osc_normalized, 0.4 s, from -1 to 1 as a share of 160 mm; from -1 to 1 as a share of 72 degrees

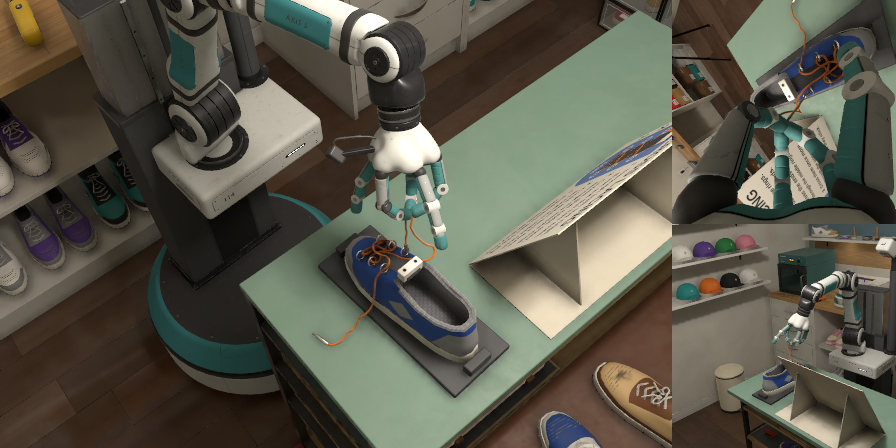R 627 33 222, 36 -23 -90, 1 97 -24, 0, tips 0 -6 135, 89 -29 145, 4 4 136, -7 4 134, -89 -29 145. Base. Camera 1087 -420 1114, -48 33 -81, 66 75 -8

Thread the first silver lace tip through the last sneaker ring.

[-0.007, 0.002, -0.020, 0.000, 0.000, 0.000, 1.00, 0.000, 0.000, 0.000, 0.000, 0.000, 0.000, 0.000, 0.000, 0.000, 0.000, 0.000, 0.000, 0.000, 0.000, 0.000, 0.000, 0.000, 0.000]
